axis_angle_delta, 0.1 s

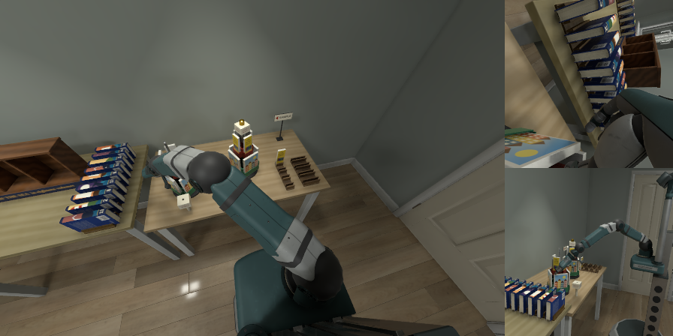R 599 536 206, 58 -9 -81, 7 100 -6, 30, tips 16 15 124, 16 78 126, 7 44 74. Base. Head -9 50. Camera 16 161 874, 63 -10 -77, -16 -99 0

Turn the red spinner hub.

position: 0.6 0.7 -0.1; rotation: -0.87 0.32 0.36 2.8; gripper: 3.1; thumb: 0.0 0.0 0.0; index: 0.0 0.0 0.0; middle: 0.0 0.0 0.0
base: 0.0 0.0 0.0
head: 0.1 0.0
